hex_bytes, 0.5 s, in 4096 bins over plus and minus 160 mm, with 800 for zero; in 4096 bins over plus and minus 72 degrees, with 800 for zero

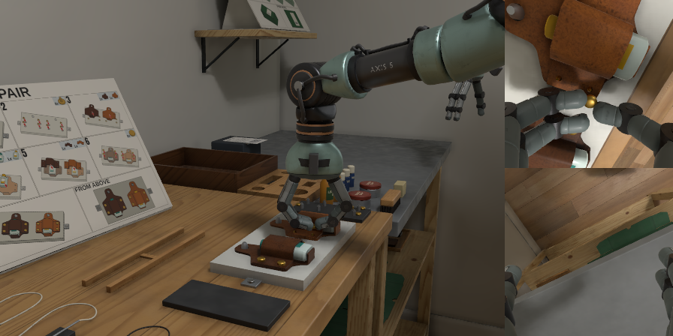R 585 173 1429, 0 100 0, -78 0 -63, 126, tips 0 -75 146, 12 74 147, -12 74 147. L 98 289 820, 0 100 0, 99 0 -14, 3, tips 0 12 130, 12 -10 131, -12 -7 130. Base. Camera 326, 0 22 97, 100 0 0

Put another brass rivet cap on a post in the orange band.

8048017FD80080080000080080080080080080080080080082F801883800800800FFF800800800800800800800800800800800800
